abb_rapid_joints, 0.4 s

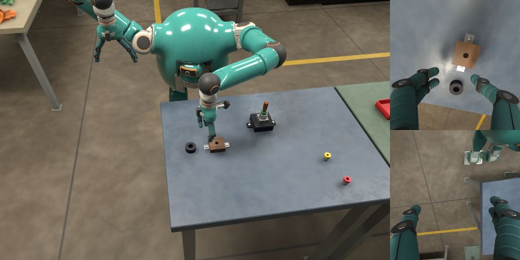R joints 56 136 6 114 -36 101 127, 305 -317 253, 0 0 -100, 0 100 0, 126, tips 0 -75 146, 12 74 147, -12 74 147. L joints 132 42 -85 76 -70 91 77, 553 24 80, -2 0 -100, 97 26 -2, 59, tips 0 39 145, 12 -38 147, -12 -38 147. Torso joints 376. Base. Camera 1278 -59 912, -66 3 -75, 5 100 0
T_ROB_R: MoveAbsJ [55.6,136.3,5.9,114.1,-35.8,101.4,126.7], vmax, fine, tool0;
T_ROB_R: g_MoveTo 126.1;
T_ROB_R: Set_thumb [0.0,-74.9,145.6];
T_ROB_R: Set_index [11.5,73.6,146.7];
T_ROB_R: Set_middle [-11.5,73.6,146.7];
T_ROB_L: MoveAbsJ [131.6,41.6,-85.2,75.8,-70.3,90.9,76.9], vmax, fine, tool0;
T_ROB_L: g_MoveTo 59.5;
T_ROB_L: Set_thumb [0.0,38.7,145.5];
T_ROB_L: Set_index [11.5,-37.8,146.6];
T_ROB_L: Set_middle [-11.5,-37.8,146.6];
Set_torso [376.0];
Set_base [0.0,0.0,0.0];

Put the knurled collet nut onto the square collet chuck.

T_ROB_R: MoveAbsJ [55.7,136.2,5.9,114.1,-35.7,101.4,126.8], vmax, fine, tool0;
T_ROB_L: MoveAbsJ [130.3,29.3,-85.6,61.6,-73.0,89.5,68.4], vmax, fine, tool0;
T_ROB_L: g_MoveTo 59.9;
T_ROB_L: Set_thumb [0.0,39.0,145.5];
T_ROB_L: Set_index [11.5,-38.2,146.7];
T_ROB_L: Set_middle [-11.5,-38.2,146.7];
